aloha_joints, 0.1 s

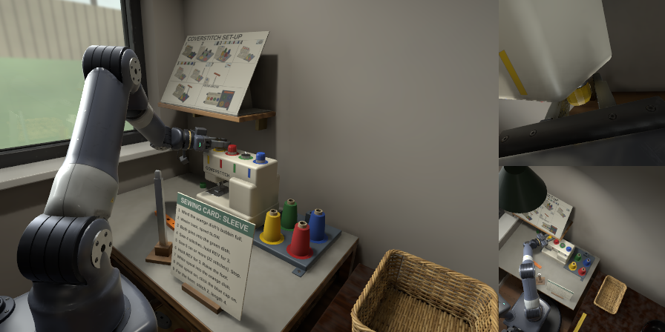R joints -37 43 81 -97 65 123, 643 192 259, 87 -47 -15, 47 88 0, 36. Torso joints 421. Base. Camera -62 -491 520, 73 59 -33, 64 -77 4
[-0.651, 0.748, 1.413, -1.689, 1.138, 2.152, 0.32, 0.421, 0.000, 0.000, 0.000]

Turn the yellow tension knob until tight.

[-0.697, 0.726, 1.454, -1.670, 1.177, 2.170, 0.32, 0.421, 0.000, 0.000, 0.000]
